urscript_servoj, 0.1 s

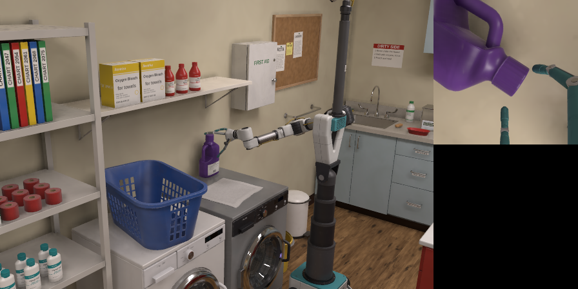R joints 67 19 -91 79 -10 -60 95, 852 10 1117, 97 3 -26, 26 1 97, 156, tips 0 -138 177, 46 33 204, -52 27 201. Torso joints 467. Base. Camera -1053 2261 1971, 61 -74 -29, -77 -64 1
servoj([1.1772, 0.3289, -1.5824, 1.3875, -0.1679, -1.0396, 1.6526])
rq_move(28)
set_thumb([0.000, -0.138, 0.177])
set_index([0.046, 0.033, 0.204])
set_middle([-0.052, 0.027, 0.201])
set_torso([0.467])
set_base([0.000, 0.000, 0.0000])

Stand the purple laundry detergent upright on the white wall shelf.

servoj([1.1770, 0.3276, -1.5820, 1.3868, -0.1668, -1.0408, 1.6527])
rq_move(14)
set_index([0.057, 0.038, 0.201])
set_middle([-0.051, 0.027, 0.200])
set_base([0.000, 0.000, 0.0003])
